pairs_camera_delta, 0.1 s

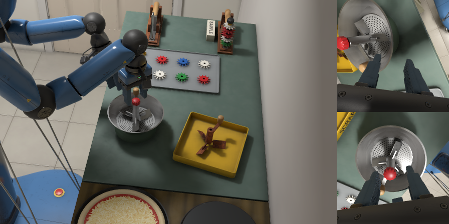R -107 -49 1490, -5 68 73, -81 40 -43, 50. L -181 -93 1592, 28 87 41, -63 -16 76, 45. Base. Camera 1217, 6 -68 -73

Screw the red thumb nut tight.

R: position x=-5 y=+26 z=-33 rotation rx=+0.7 ry=+1.9 rz=-1.7 grip=+13 | L: position x=+3 y=-37 z=+9 rotation rx=+3.8 ry=-2.8 rz=+3.0 grip=+15 | base forward=+0 left=+0 turn_left=+0.0
